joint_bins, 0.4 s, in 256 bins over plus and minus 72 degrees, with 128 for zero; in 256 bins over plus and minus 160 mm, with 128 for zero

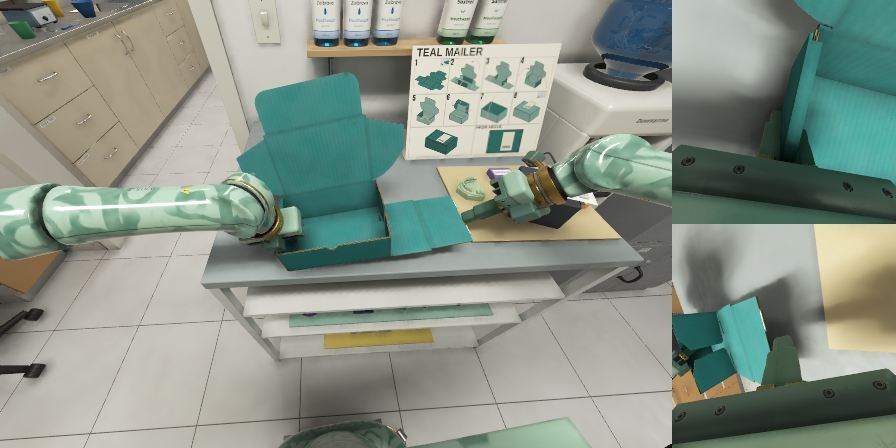R joints 107 83 -107 108 131 -57 36, 495 -342 68, 29 54 -79, -6 -81 -58, 0. L joints 96 29 -100 111 80 -79 110, 526 48 21, 38 -20 -91, -7 -98 19, 9. Torso joints 225. Base. Head -8 50. Camera 192 -11 454, 64 -9 -76, -14 -99 0

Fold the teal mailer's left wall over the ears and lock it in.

133 122 118 133 120 140 134 0 128 128 128 128 128 128 128 0 129 128 128 128 128 128
